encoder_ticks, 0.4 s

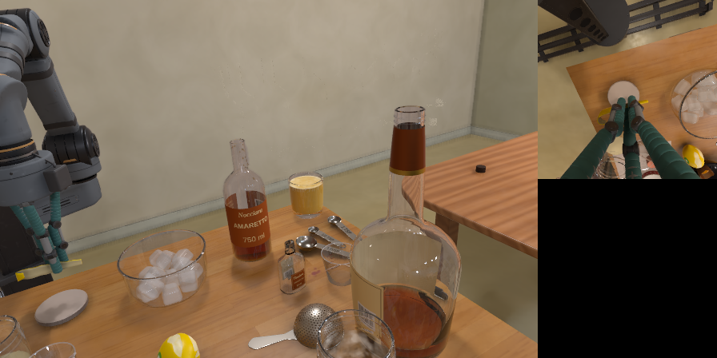R joints 80 40 17 104 -19 69 -56, -78 -449 1014, 0 -1 -100, 99 13 0, 7. Torso joints 757. Base. Camera -188 -1131 1364, 64 67 -38, 69 -72 -10
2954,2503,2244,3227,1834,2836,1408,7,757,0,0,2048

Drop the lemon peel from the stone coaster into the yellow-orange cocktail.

2964,2489,2229,3197,1814,2893,1393,5,757,0,0,2048
